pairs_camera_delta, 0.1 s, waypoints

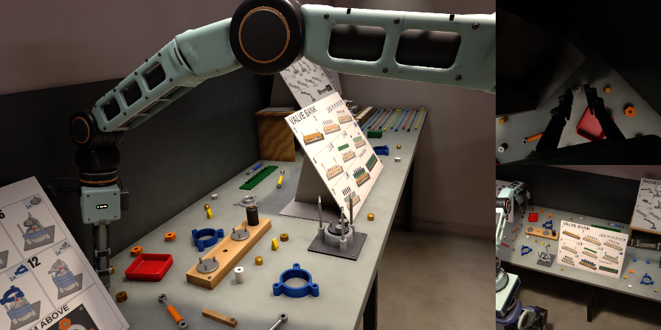R -284 209 633, -7 97 22, -48 -22 85, 29. Base. Camera 411, -12 -94 -31

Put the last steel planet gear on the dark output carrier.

position x=+2 y=+16 z=+0 rotation rx=+0.0 ry=+0.5 rz=+0.5 | base forward=+0 left=+0 turn_left=+0.0
